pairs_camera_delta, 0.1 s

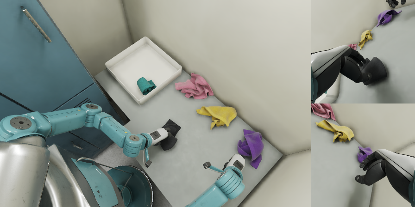R 323 271 774, 7 42 90, 77 -60 23, 29, tips 15 25 124, 21 69 125, 4 69 125. L 36 176 866, 19 35 92, -77 63 -9, 36, tips 15 -21 124, 21 -73 125, 4 -72 125. Base. Camera 1744, -7 -43 -90

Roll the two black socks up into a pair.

R: grip=+1 thumb thumb_x=+0 thumb_y=+0 thumb_z=+0 index index_x=+0 index_y=+0 index_z=+0 middle middle_x=+0 middle_y=+0 middle_z=+0 | L: position x=-4 y=+5 z=+0 rotation rx=+2.7 ry=+3.0 rz=+1.2 grip=+1 thumb thumb_x=+0 thumb_y=+0 thumb_z=+0 index index_x=+0 index_y=+0 index_z=+0 middle middle_x=+0 middle_y=+0 middle_z=+0 | base forward=+0 left=+0 turn_left=+0.0
